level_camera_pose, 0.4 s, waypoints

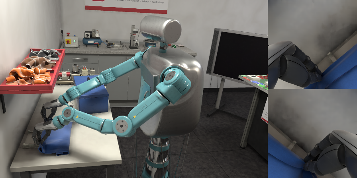R -471 704 1202, -30 95 -6, -94 -30 -18, 0, tips 15 38 125, 22 52 126, 4 50 125. L -428 705 980, -30 95 -5, 94 30 18, 0, tips 15 -38 125, 21 -44 123, 6 -50 126. Base. Camera 768, 2 37 93, 100 -6 0
R382676551470595494406470482000t500500500i500500500m500500500 L393676495470595495594530518000t500500500i500500500m500500500 B500500500

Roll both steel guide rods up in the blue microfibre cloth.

R381682550474596495405474482000t504531486i497479490m501492495 L392682495474596495595526518000t504470486i497515492m499510494 B501500500
